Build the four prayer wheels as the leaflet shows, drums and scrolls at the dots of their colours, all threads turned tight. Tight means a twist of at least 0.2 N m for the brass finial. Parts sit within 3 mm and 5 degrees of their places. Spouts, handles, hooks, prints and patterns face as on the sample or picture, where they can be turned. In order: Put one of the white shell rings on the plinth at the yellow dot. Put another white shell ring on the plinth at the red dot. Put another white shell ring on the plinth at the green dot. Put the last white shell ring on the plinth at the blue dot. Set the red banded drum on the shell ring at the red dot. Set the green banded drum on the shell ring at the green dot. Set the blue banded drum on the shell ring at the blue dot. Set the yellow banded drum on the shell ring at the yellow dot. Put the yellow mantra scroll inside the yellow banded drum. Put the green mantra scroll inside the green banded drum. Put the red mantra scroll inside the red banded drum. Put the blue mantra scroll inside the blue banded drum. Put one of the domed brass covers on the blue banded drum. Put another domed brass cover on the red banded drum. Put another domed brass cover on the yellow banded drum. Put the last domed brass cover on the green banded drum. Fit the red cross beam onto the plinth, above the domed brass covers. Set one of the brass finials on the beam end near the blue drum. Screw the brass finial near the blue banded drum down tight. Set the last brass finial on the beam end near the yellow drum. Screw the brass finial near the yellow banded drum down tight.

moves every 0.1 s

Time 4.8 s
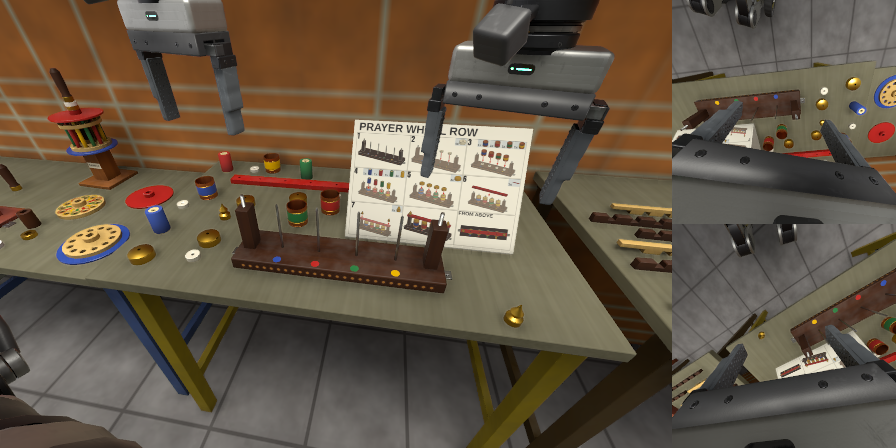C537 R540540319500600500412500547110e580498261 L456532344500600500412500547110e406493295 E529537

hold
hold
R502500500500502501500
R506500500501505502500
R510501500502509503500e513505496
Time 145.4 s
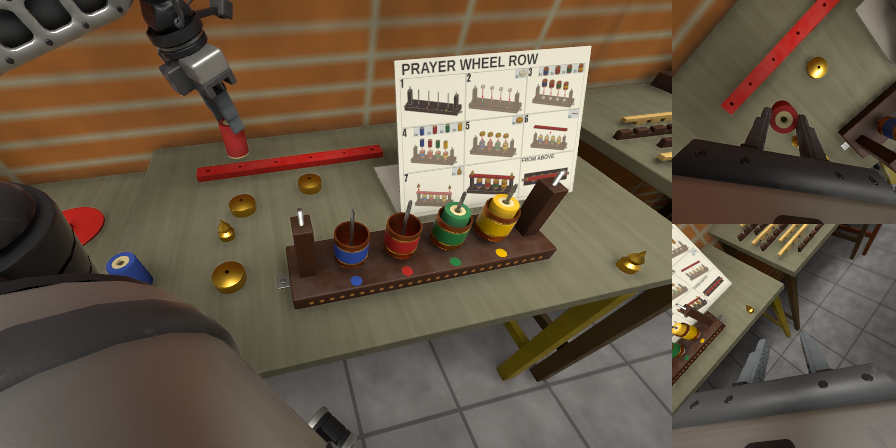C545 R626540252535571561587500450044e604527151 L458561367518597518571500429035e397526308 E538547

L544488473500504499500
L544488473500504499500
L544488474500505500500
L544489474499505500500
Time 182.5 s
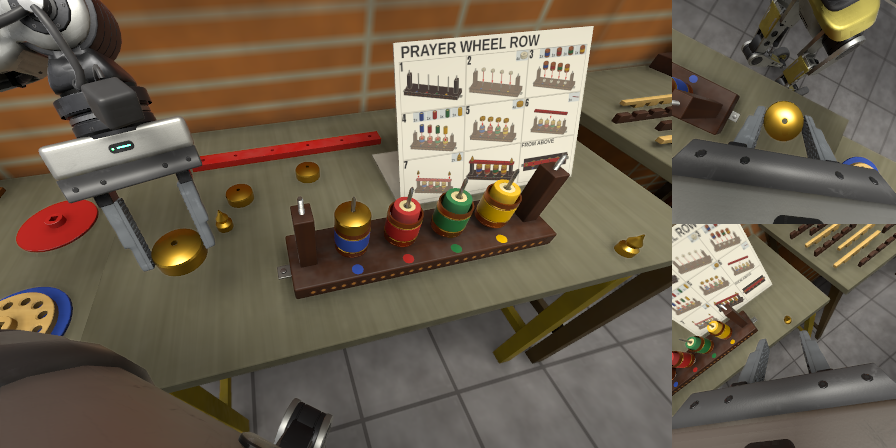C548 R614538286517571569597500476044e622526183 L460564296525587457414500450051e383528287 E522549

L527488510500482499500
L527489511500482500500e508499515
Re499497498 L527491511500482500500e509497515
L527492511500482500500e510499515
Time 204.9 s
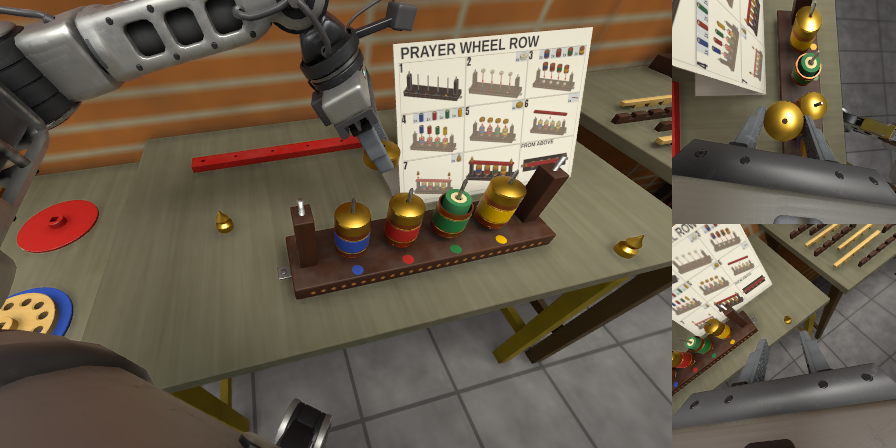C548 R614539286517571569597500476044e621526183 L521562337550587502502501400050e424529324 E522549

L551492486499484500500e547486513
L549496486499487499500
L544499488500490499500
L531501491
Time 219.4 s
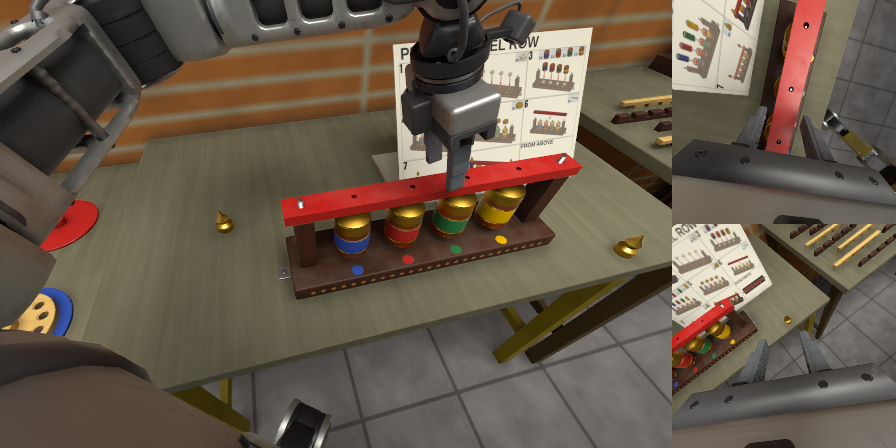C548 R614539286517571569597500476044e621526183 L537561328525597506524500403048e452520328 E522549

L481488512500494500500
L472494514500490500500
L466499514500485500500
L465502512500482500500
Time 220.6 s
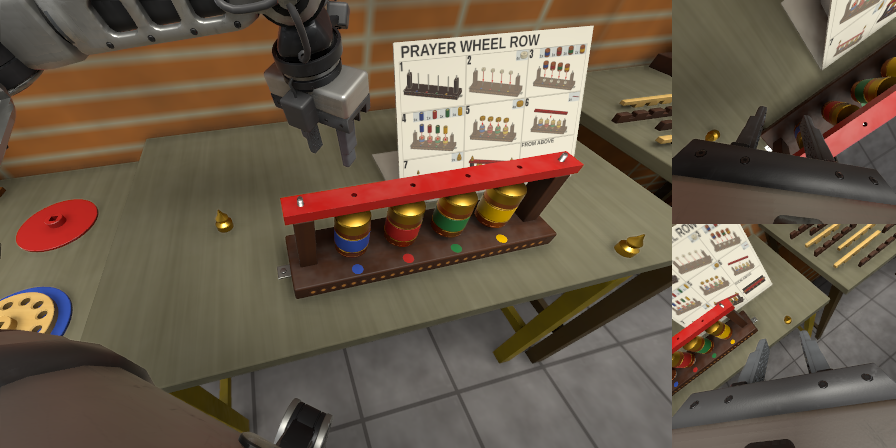C548 R614538286517571569597500476044e622526184 L498563339515596522584500446048e420520322 E522549

L473508503499481501500
L474508503500482501500
L474509503500482500500
L473509503500481500500
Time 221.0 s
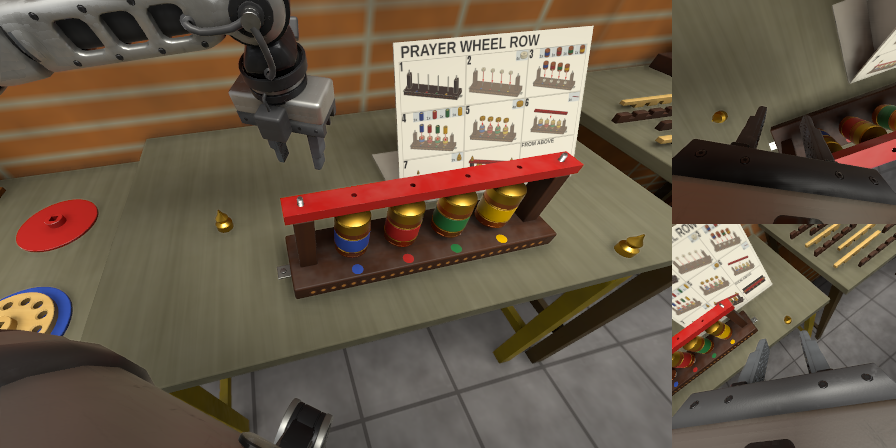C548 R614538286517571569597500476044e621526184 L486567341508597525596500472048e412522318 E522549

L473509502500481500500
L473510501500482500500
L473511501500482500500
L472511501500482501500
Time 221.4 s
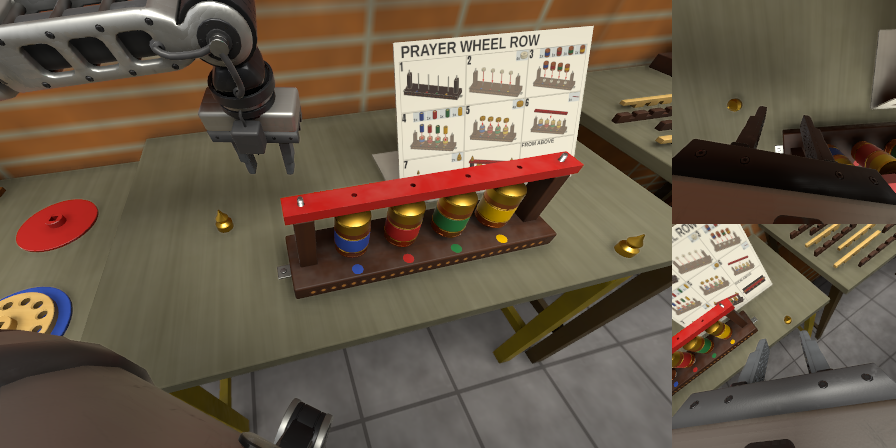C548 R614538286517571569597500476044e622526183 L474572341501597526600500500048e404524313 E522549

L471512500500482501500
L470514498500481500500
L468516497500481500500
L468518496500483500500
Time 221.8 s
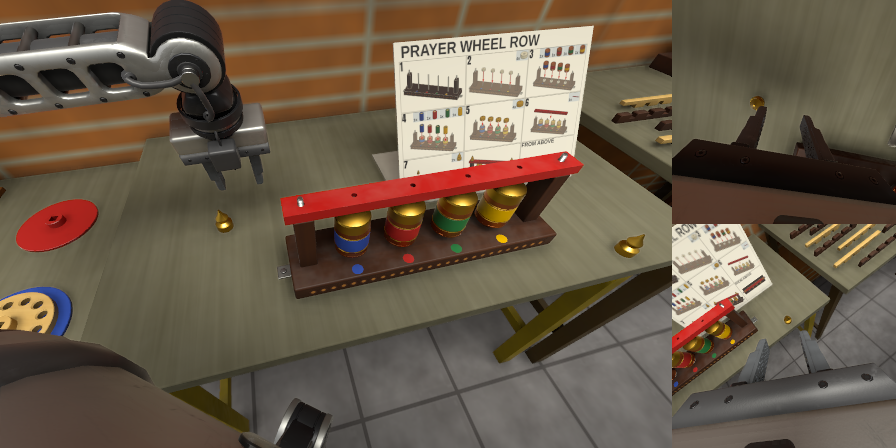C548 R614538286517571569597500476044e622526183 L460578341493597525596500528048e397527306 E522549

L468520493500485500500
L474518492500489500500
L483513494
L491508496
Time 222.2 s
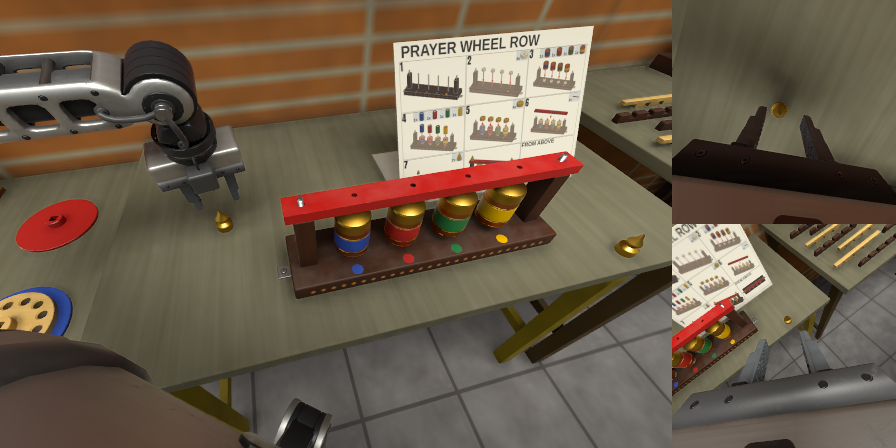C548 R615538286517571569597500476044e622526183 L451585338490597524592500540048e390529298 E522549

L496504498
L499502499
hold
hold
L500500500
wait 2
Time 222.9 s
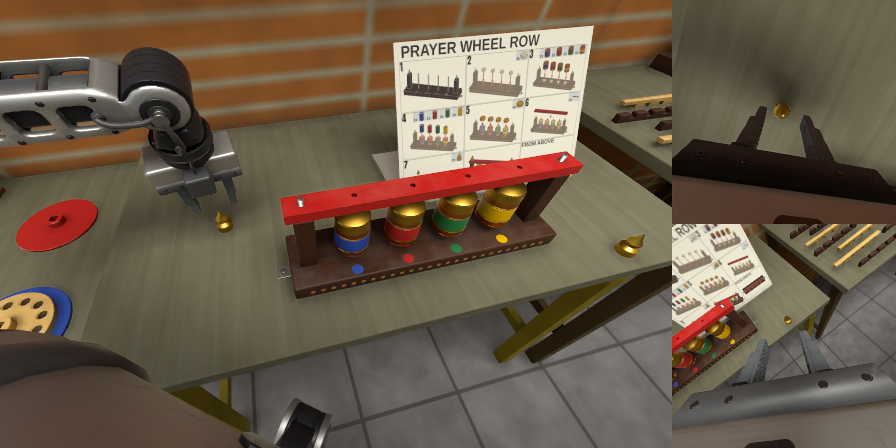C548 R614538286517571569597500476044e622526184 L450586337490597524592500540048e389529297 E522549

L500506500
L499512500
L499520501
L500524501
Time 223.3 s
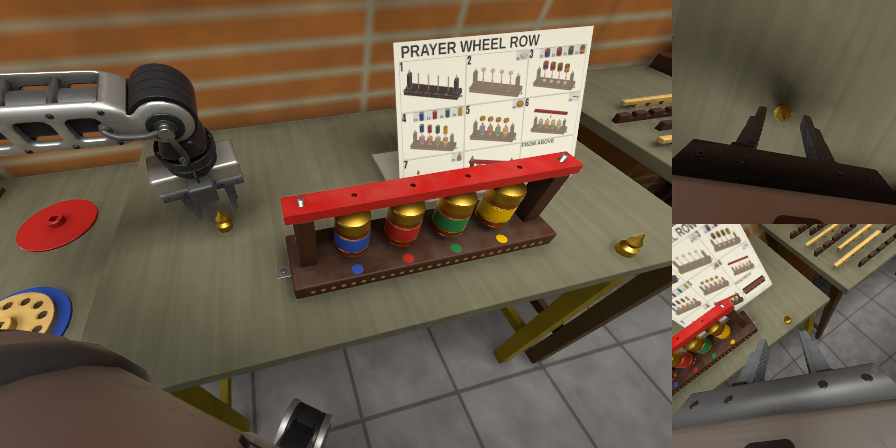C548 R614538286517571569597500476044e622526184 L450591337490597524592500540048e389530297 E522549

L500522500e501500503
L500516500
L500510500
L500508500
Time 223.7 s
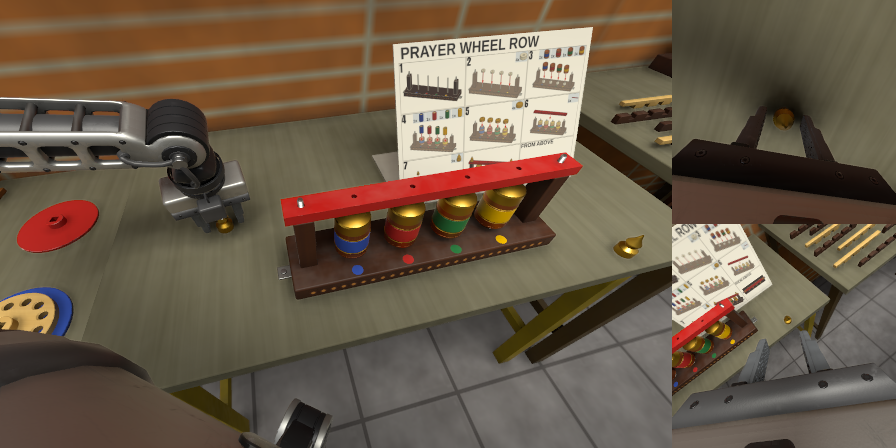C548 R614539286517571569597500476044e621526183 L450599337490597524592500540048e390531298 E522549

L500504500
hold
hold
L500499500500500500493
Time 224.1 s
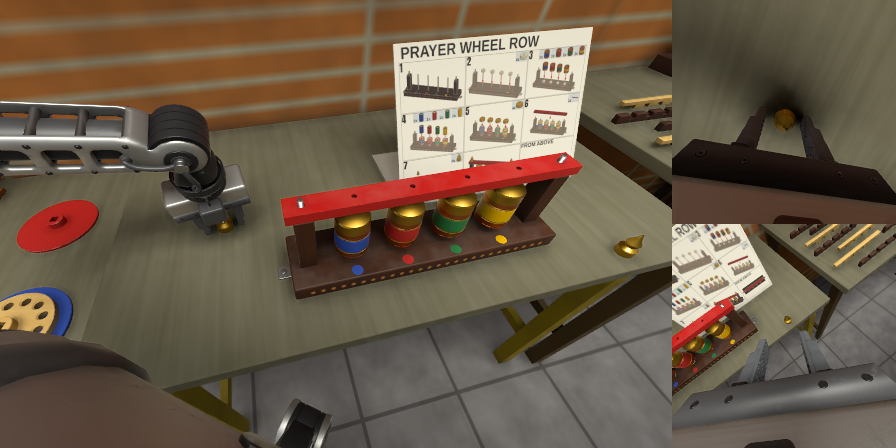C548 R614539286517571569597500476044e621526183 L450600337490597524592500540048e390531298 E522549

hold
L500500500500500500493
hold
L500500500500500500493
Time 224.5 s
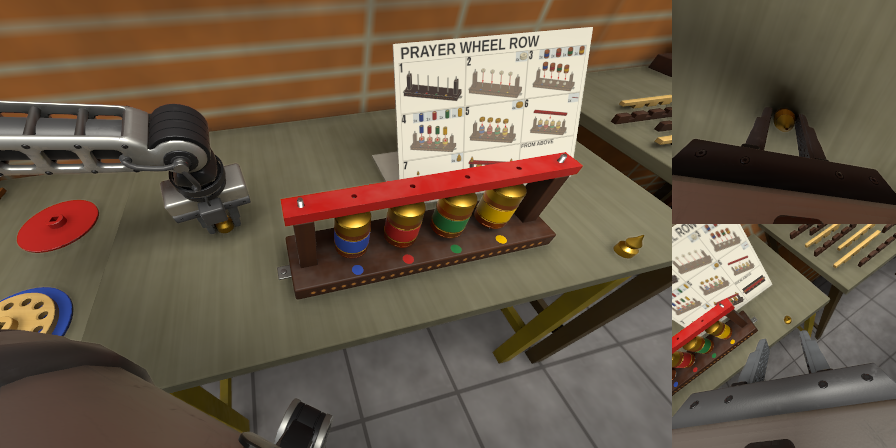C548 R614539286517571569597500476044e621526183 L450600337490597524592500540034e390531298 E522549

hold
L500500500500500500493
hold
L500500500500500500493
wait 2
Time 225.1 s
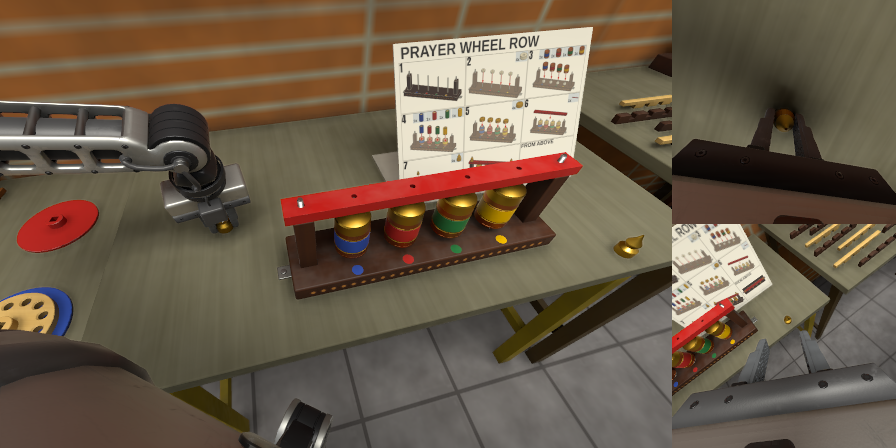C548 R614539286517571569597500476044e621526183 L450600337490597524592500540026e390531298 E522549

L500494500
L501486500
L503475499500501500500
L507466496500503500500
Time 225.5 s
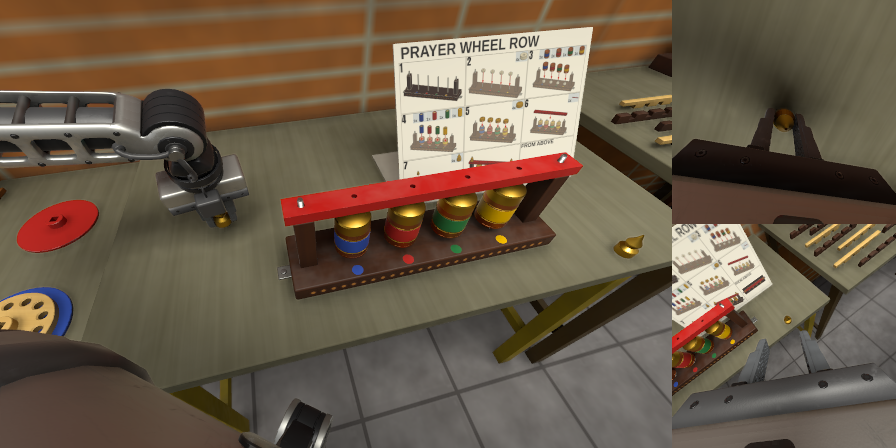C548 R614539286517571569597500476044e621526183 L450594337490597524592500539026e389530298 E522549

L514460492500506500500
L521458489500509500500
L526460486500512500500
L530464484500513500500
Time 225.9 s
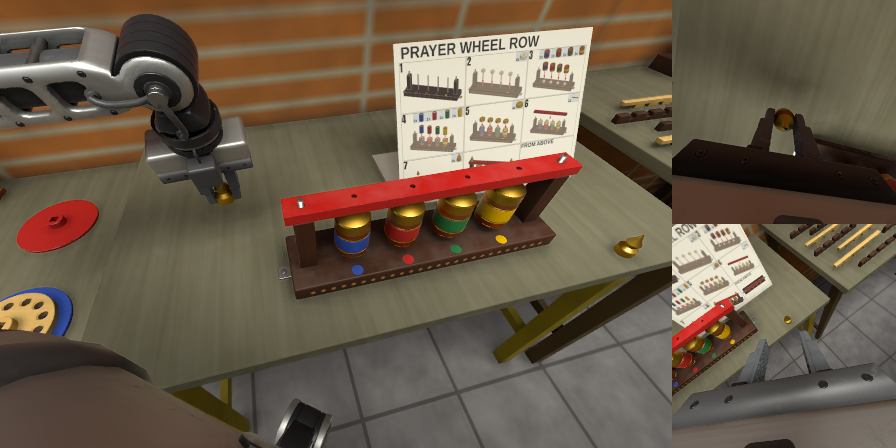C548 R614539286517571569597500476044e621526183 L459576333494597525596499527026e392527301 E522549

L533467482499512500500
L535469481499512500500e525483524
L537473480500512500500e531482525
L538476480500511500500e533481524
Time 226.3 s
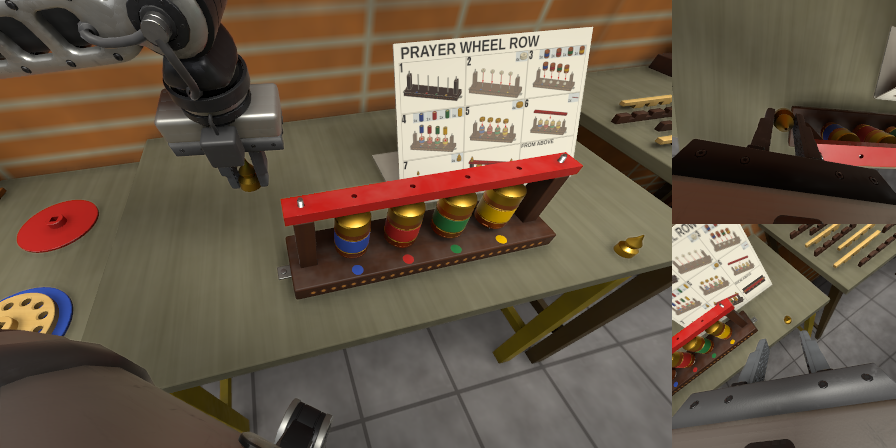C548 R614539286517571569597500476044e621526183 L474562324498597526600500508026e404520312 E522549

L537482480500509500500
L532488482500507500500
L522496487
L513501493
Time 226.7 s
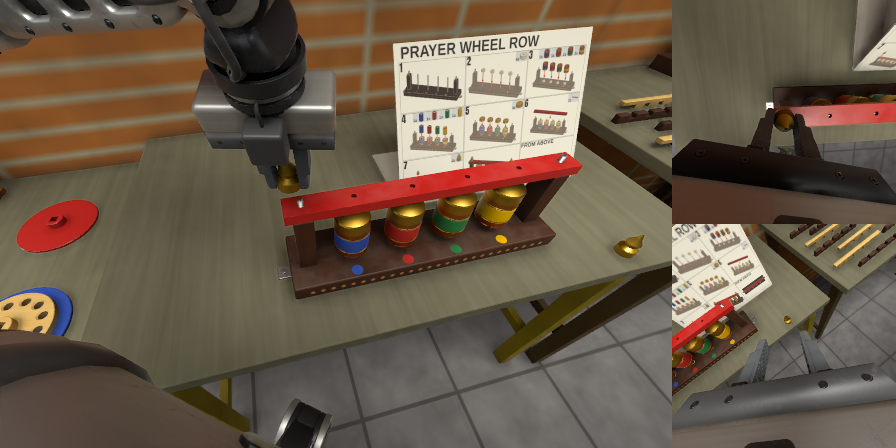C548 R614539286517571569597500476044e621526183 L487557316500597526600500498026e418514320 E522549

L507502497
L503501499
hold
L500501500500501500500
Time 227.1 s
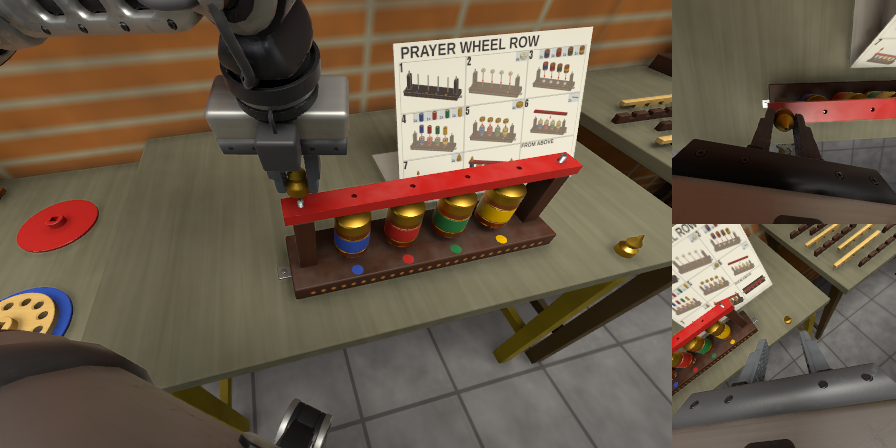C548 R614539286517571569597500476044e621526183 L489557316501597526600500498026e420514321 E522549

hold
L500500500
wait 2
L500502500
L500504500
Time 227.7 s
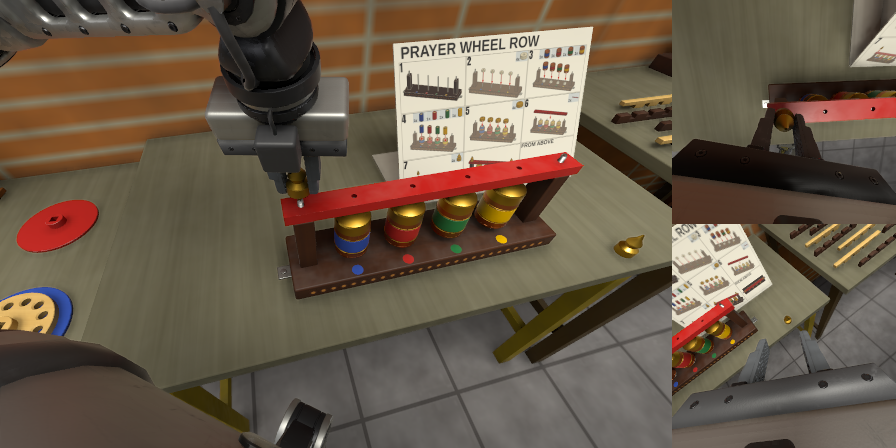C548 R614539286517571569597500476044e621526183 L489558316501597526600500497026e420514321 E522549

L500506500499500500500
L500507500
L500507500
L500507500
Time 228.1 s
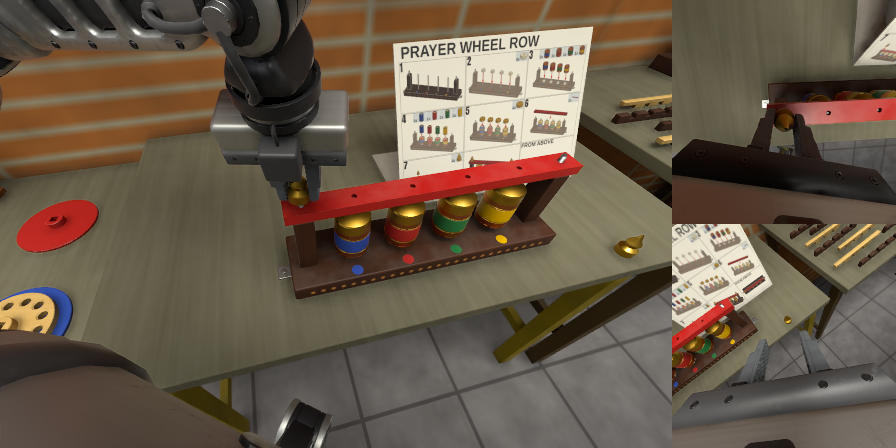C548 R614539286517571569597500476044e621526183 L489561316501597525600500497026e420516321 E522549

L500506500
L500504500
L500502500
hold
hold
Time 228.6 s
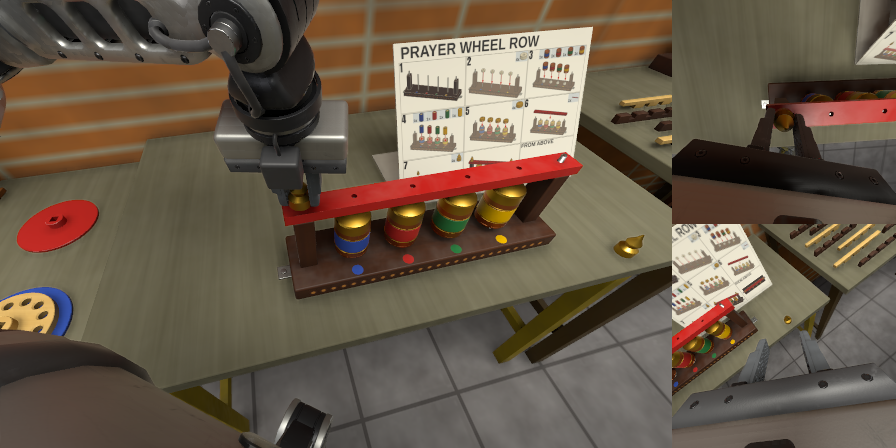C548 R614539286517571569597500476044e621526183 L489563316501597525600500497026e420517321 E522549

L500501500500500500511
hold
hold
hold
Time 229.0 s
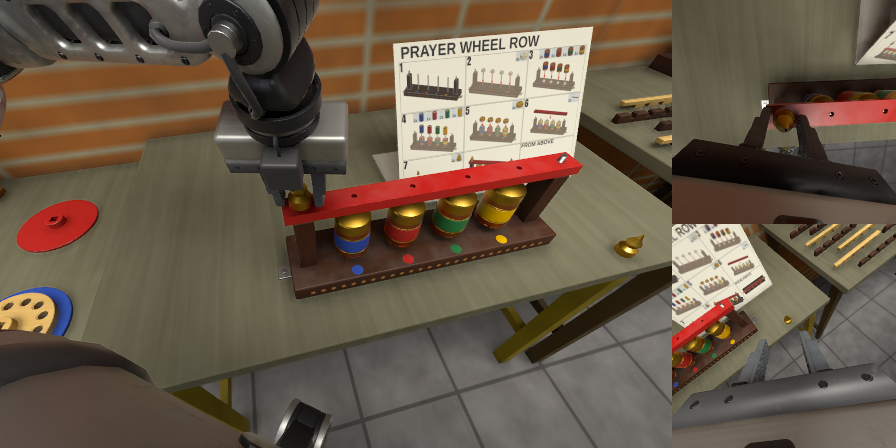C548 R614539286517571569597500476044e621526183 L489563316501597525600500497037e420517321 E522549

L500500500498500500500
L500500500494500500500
L500500500490500500500
L500502499488500500500
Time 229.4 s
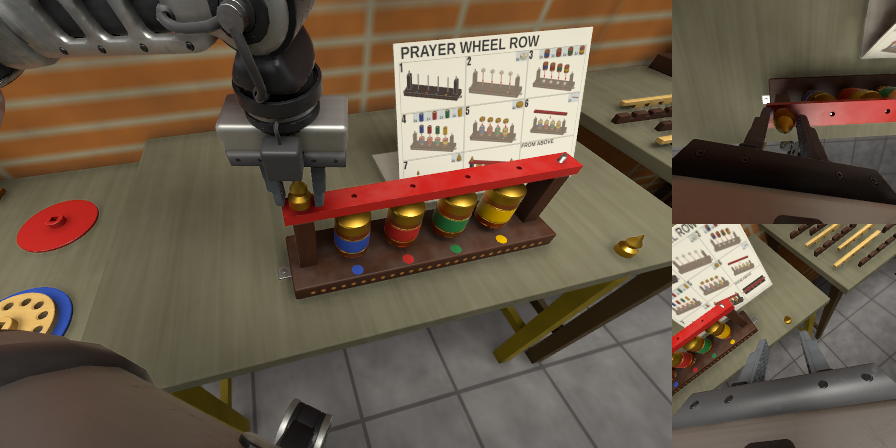C548 R614539286517571569597500476044e621526183 L489563315501599514600500497037e419518321 E522549

L500503499487500500500
L500503499488500501500
L500502500492496500500
L500501500497489500500
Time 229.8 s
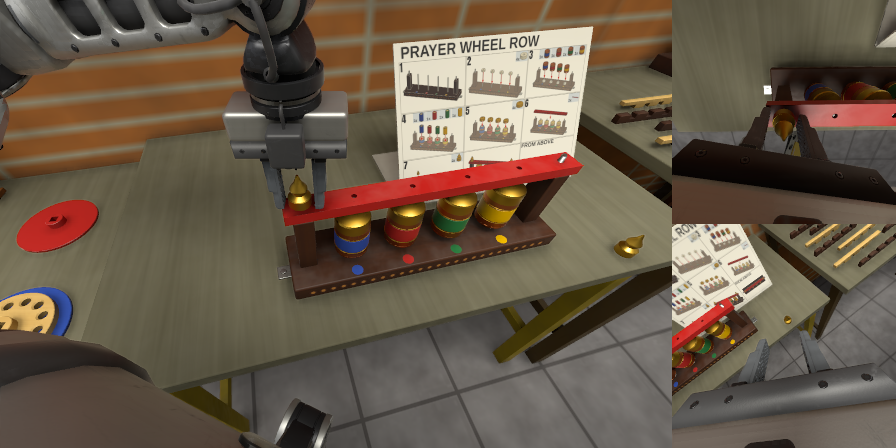C548 R614539286517571569597500476044e621526183 L489564315500600500600500502037e418520321 E522549

L500500500500479500500
L500500500500468500500
L500500500500462500500e499495499
L500500500500461500500
